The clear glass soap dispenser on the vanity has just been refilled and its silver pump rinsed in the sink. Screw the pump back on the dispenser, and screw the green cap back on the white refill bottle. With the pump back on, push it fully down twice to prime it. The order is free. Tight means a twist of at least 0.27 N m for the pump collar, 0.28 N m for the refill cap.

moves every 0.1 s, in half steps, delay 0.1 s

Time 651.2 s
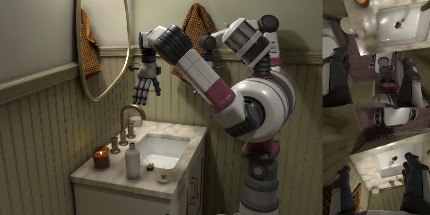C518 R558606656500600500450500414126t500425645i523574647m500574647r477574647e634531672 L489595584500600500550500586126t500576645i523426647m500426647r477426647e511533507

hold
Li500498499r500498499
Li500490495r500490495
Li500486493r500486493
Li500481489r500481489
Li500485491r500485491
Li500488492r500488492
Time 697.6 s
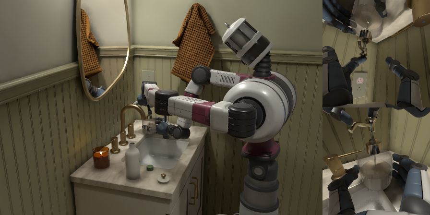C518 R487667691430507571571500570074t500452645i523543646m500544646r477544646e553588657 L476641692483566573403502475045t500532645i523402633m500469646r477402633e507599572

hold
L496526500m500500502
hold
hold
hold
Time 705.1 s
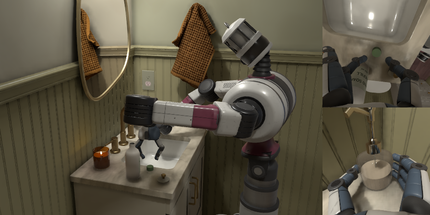C518 R471667720442507581581500558074t500452645i523543646m500544646r477544646e566612673 L488663581500600500598500479043t500531645i523402633m500470647r477402633e484585504

hold
hold
hold
hold
hold
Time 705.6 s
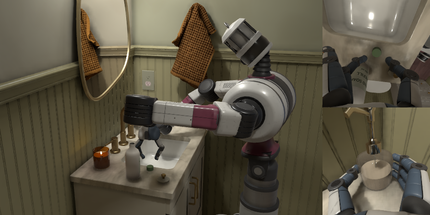C518 R471667721442507581581500558074t500452645i523543646m500544646r477544646e566612673 L488663581500600500598500478043t500531645i523402633m500470647r477402633e484585504

R500500500t500527496i500485499m500485499r500485499
Rt500508500i500496500m500496500r500496500
Rt500499500i500501500m500501500r500501500
Rt500498500i500502500m500502500r500502500
Rt500497500i500503500m500503500r500503500
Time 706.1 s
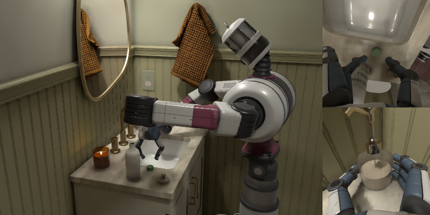C518 R471667721442507581581500558078t500450645i523545647m500546647r477545646e566612673 L488663581500600500598500478043t500531645i523402633m500470647r477402633e484585504

Rt500496500i500505500m500505500r500505500
Rt500494500i500507500m500506500r500507500
Rt500497500
hold
hold
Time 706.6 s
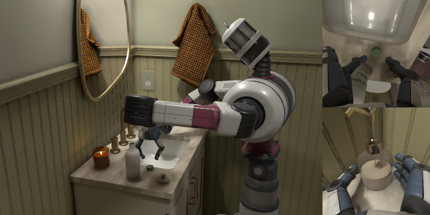C518 R471667721442507581581500558089t500445645i523552647m500552647r477552646e566612673 L488663581500600500598500478043t500531645i523402633m500470647r477402633e484585504

hold
hold
L500502500
R504500496 L500506498
R506500494 L500512498
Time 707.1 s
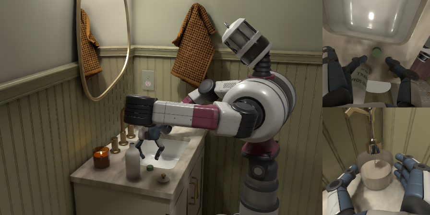C518 R471667720442507581581500558089t500445645i523553647m500552647r477553646e566612673 L488663581500600500598500478043t500531645i523402633m500470647r477402633e484585504

R509498489 L500520498498500500500
R515498485 L500528498
R519498481 L500532498
R521496479 L500534498
R519496479 L502530498
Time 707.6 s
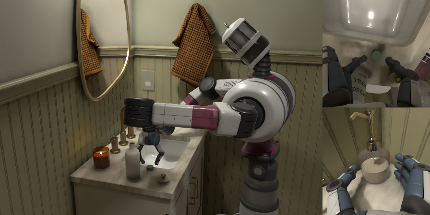C518 R475667717442507581581500558089t500445645i523553647m500552647r477553646e567610675 L488670580500600499598500478043t500531645i523402633m500470647r477402633e483587505

R515498483 L502524500
R511498489 L500516500e498514500
R506498494 L500510498
hold
L500500500
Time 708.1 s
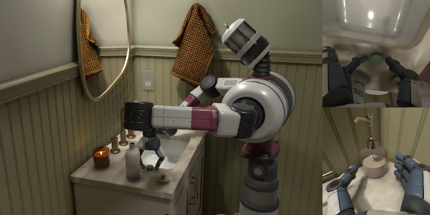C518 R478666713442507581581500558089t500445645i523553647m500552647r477553646e568607677 L489675580500600499598500478043t500531645i523402633m500470647r477402633e483590506

Lm500501500
Lt500496500m500505500
R500500500 Lm500505500
Lt500496500m500505500
Lt500496500m500505500
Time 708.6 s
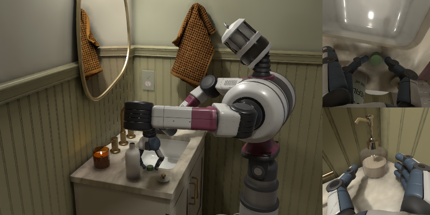C518 R478666713442507581581500558089t500445645i523553647m500552647r477553646e568607677 L489675580500600500598500478036t500529645i523402633m500475647r477402633e483590506

Lt500496500m500505500
Lt500496500m500505500
Lt500496501m500506500
Lt500499500m500502499
Lt500494498i500497497m500510496r500497497
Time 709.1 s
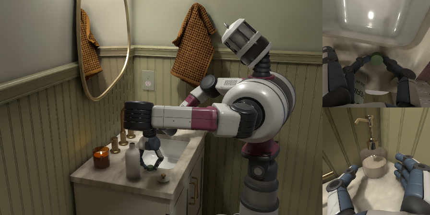C518 R478666713442507581581500558089t500445645i523553647m500552647r477553646e568607677 L489674580500600500598500478027t500525645i523402633m500480647r477402633e483590506

Lt500489496i500499500m500518493r500499500
Lt500485495i500503502m500522491r500503502
Lt500486495i500505504r500505504
Lt500485495i500507505m500522491r500507505
Li500507505r500507505
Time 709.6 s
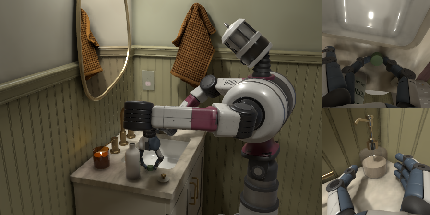C518 R478666713442507581581500558089t500445645i523553647m500552647r477553646e568607677 L489674580500600500598500478024t500523644i523406636m500481646r477406636e483590506

hold
Li500504503r500504503
hold
R502498500
R512486497 L500496500i500499499r500499499
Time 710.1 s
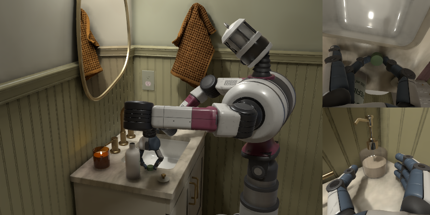C518 R478666713442507581581500558089t500445645i523553647m500552647r477553646e568607677 L489675580500600500598500478024t500523644i523413641m500481646r477413641e483590506

R526472495502498502500 L498488500
R539464480502496502500 L498478504500498502500
R544464462500492500500 L494468508500494502500
R539476442496482498500 L489456515500486504500
R526490429492472496500 L483448519498478506500
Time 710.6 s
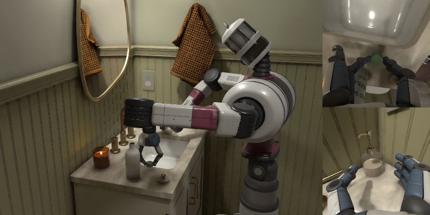C518 R486659707438507578578500562089t500445645i523553647m500552647r477553646e573600682 L487669581499600500598501482024t500523644i523416643m500481646r477416643e483588506

R512508415488464493500 L479440521498470506500e503474516
R499520406483458491500 L475436521500464506500e505472514
R495528400483454491500 L475432513500456506500e506466506
R493530396483454491500 L476428505500452506500e508462500
R493534396483454489500 L478426493502446504500e507468488
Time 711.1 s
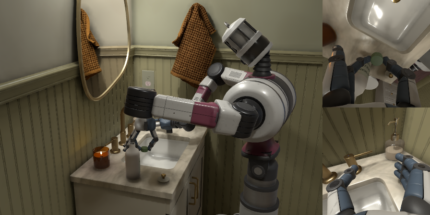C518 R487662683416519550552505585089t500445645i523553647m500552647r477553646e579593686 L482652586494600498599506514024t500523644i523416643m500481646r477416643e484580509

R491534398483454489500 L477426481504442504500
R491536400483452491500 L478432469504438502500
R489532404483452491500 L482436463504434502500
R491534406483450491500 L484448455504432500500e512480457
R489532406484450493500 L483460453504434498500e512488453
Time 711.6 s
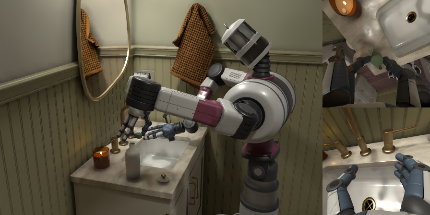C518 R484672654405532504510517598089t500445645i523553647m500553647r477553646e579594687 L476633578493600498572506569024t500523644i523416643m500481646r477416643e488570500

R491532404484450495500 L483476451504434496500e510498453
R493528404486448495500 L485488453504436494500
R495522408490450497500 L486494457504444494500
R499516410492452500500 L488500465504456496500
R507506413494456504500 L491504474502468496500
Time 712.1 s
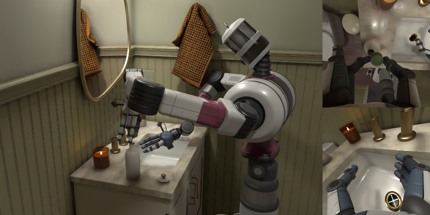C518 R483678630413534464473527592089t500445645i523553647m500553647r477553646e579602687 L472629567498600500530501595024t500523644i523416643m500481646r477416643e490569490

R512496421496458508500 L493504486500480496500
R514480425501462512500
R516468427505468518500 L500500498500498500500
R514458421505476524500
R508458417505482526500
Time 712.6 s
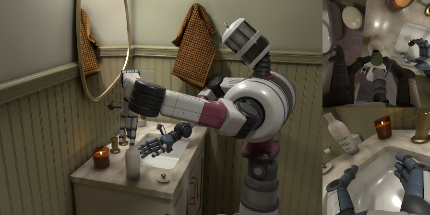C518 R486673609426525437441522578089t500445645i523553647m500553647r477553646e578609685 L471630564500600500518500598024t500523644i523416643m500481646r477416643e491570487

R499466410505490526500
R493474402503496526500
R489486398503502524500
R487492403501504522500
R492500422501506516500
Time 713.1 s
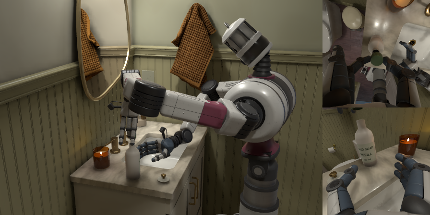C518 R485666584425511434434504575089t500445645i523553647m500553647r477553646e570614677 L471630564500600500518500598024t500523644i523416643m500481646r477416643e491570487

R497502446
R499502472500502504500
hold
hold
hold
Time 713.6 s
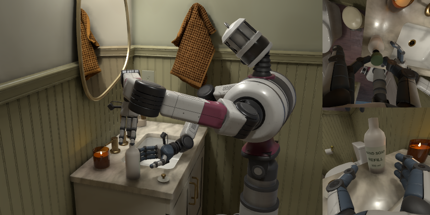C518 R484666574423507436436500577089t500445645i523553647m500553647r477553646e564618668 L471630564500600500518500598024t500523644i523416643m500481646r477416643e491570487

hold
hold
hold
hold
hold
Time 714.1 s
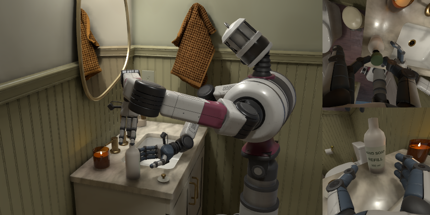C518 R484666575423507436436500577089t500445645i523553647m500553647r477553646e564618668 L471630564500600500518500598024t500523644i523416643m500481646r477416643e491570487

hold
R496502496
R489504491t500507500i500496500m500496500r500495500
R481506483i500495500m500495500e491512482
R473508479i500495500m500495500r500494500e487514477
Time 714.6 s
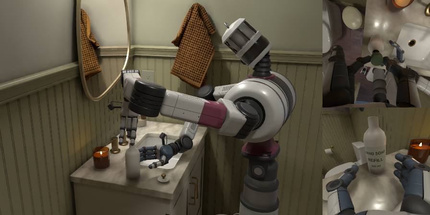C518 R482666573424507436436500577085t500448645i523551647m500551647r477551646e563619667 L471630564500600500518500598024t500523644i523416643m500481646r477416643e491570487

R469510476500500498500t500501500i500499500m500499500r500499500e482512469 Lm500521492
R469510474t500505500i500497500m500497500r500497500e482510467
R473504475t500499500i500499500m500499500r500499500e484508469
R477502479t500504500i500496500m500496500r500495500e487506475
R483502487t500499500i500499500m500499500r500499500
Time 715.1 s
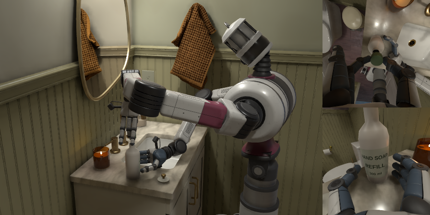C518 R475668567424507436436500577077t500452645i523547647m500547647r477547646e559622660 L471630564500600500518500598024t500523644i523416643m500481646r477416643e491570487

R489502491t500505500i500496500m500496500r500497500
Rt500499500i500501500m500501500r500501500
R498500498i500501500m500501500
hold
Rt500505500i500495500m500495500r500495500
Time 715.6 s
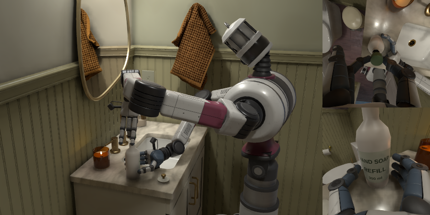C518 R473668565424507436436500577075t500453645i523546647m500546647r477545646e557623657 L471630564500600500518500598024t500523644i523416643m500481646r477416643e491570487

Rt500505500
Rt500505500i500495500m500495500r500495500
Rt500505500i500495500m500495500r500495500
Rt500505500i500495500m500495500r500495500
Rt500505500i500495500m500495500r500495500
